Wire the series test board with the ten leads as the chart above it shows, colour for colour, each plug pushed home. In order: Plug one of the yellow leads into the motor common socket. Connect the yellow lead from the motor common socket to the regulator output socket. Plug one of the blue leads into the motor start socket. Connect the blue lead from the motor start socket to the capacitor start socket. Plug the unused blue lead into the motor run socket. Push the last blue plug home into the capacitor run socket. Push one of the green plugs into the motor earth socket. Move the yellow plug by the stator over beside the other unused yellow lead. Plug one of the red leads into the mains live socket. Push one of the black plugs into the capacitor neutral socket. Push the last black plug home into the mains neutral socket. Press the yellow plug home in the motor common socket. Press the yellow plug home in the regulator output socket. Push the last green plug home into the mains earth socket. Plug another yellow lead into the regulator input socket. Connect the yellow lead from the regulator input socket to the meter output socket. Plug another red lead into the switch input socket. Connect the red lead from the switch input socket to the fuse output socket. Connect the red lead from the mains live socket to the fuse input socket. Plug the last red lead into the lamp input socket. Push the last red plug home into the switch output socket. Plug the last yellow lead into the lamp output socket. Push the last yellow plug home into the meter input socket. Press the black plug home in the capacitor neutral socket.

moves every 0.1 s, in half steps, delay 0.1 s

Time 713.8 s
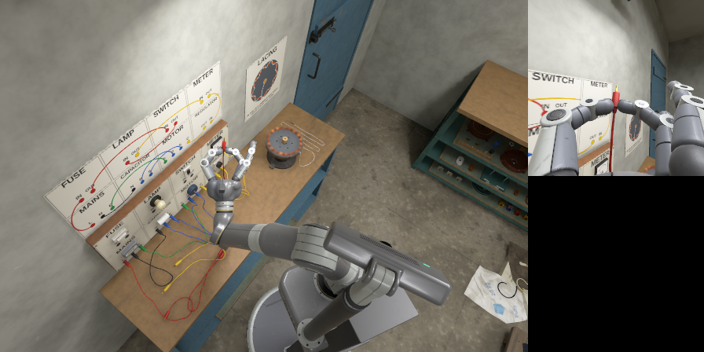C558 R486733417494456590600500507005t500484658i530594677m500512661r470594677e548691318

hold
hold
R500498500
hold
hold
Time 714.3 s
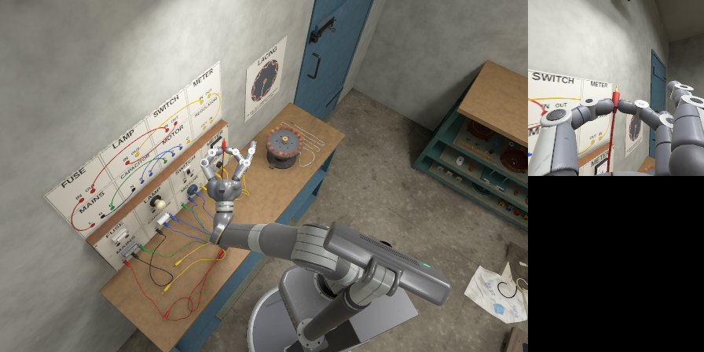C558 R486733417494456590600500507005t500484658i530594677m500512661r470594677e548691318

hold
hold
hold
hold
hold
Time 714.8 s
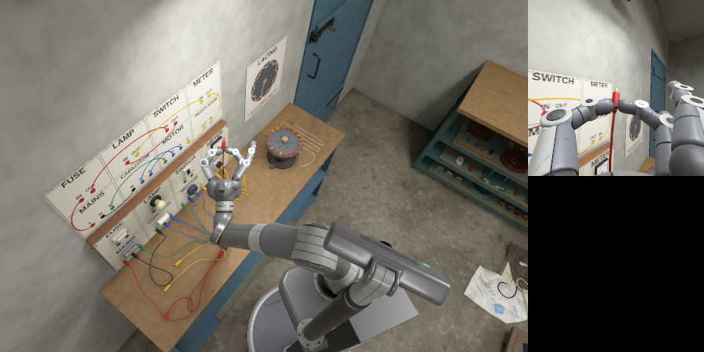C558 R486732417494456590600500507005t500484658i530594677m500512661r470594677e548691318

hold
hold
hold
hold
hold
